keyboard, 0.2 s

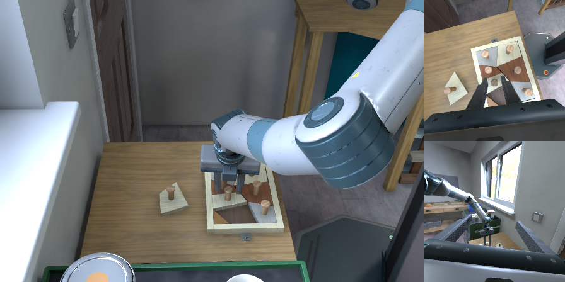R 202 344 1173, -45 7 -89, -89 8 45, 128. L 62 801 814, 3 94 34, 100 -1 -6, 38. Camera 858, 2 63 78, 100 -3 0

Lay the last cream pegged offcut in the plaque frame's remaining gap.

L> a6 r16 q2
